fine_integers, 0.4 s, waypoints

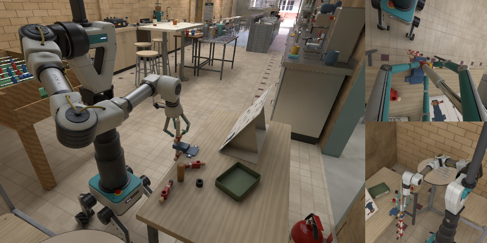R 376 152 101, -11 33 -94, 22 93 31, 44, tips 0 -28 199, 24 14 199, -24 14 200. Base. Camera 871 -547 661, -48 72 -50, 83 56 2
37589,15250,10136,-2960,-29401,-4907,4356,0,-2850,19924,2428,1406,19949,-2422,1403,19969,0,0,0

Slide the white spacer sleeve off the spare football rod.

37664,15836,10066,-2967,-29415,-4956,3750,0,-2350,19924,1979,1156,19949,-1872,1103,19969,17,8,3
